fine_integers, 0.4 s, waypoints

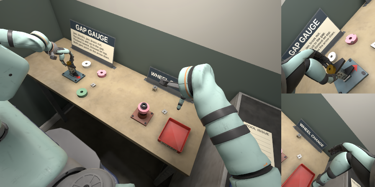R 485 -279 1095, 0 0 -100, 100 0 0, 81, tips 13 -10 103, 18 89 104, 3 90 105. L 457 391 931, -1 0 -100, -100 -4 1, 28, tips 13 -19 104, 18 -60 105, 3 -60 105. Base. Camera 111 -298 1507, 55 30 -78, 56 -83 8
48490,-27947,109460,-22197,-22207,21,8060,1261,-1033,10330,1783,8897,10428,339,8962,10529,45727,39127,93132,22690,-21721,-106,2847,1314,-1872,10442,1807,-5973,10531,298,-5984,10482,0,0,0

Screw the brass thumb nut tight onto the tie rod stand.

48529,-27946,109444,-22194,-22204,15,8060,1258,-1031,10331,1784,8896,10429,337,8961,10529,45820,39220,93204,23092,-21331,-72,1996,1315,-2372,10442,1807,-5473,10531,298,-5584,10482,0,-3,3
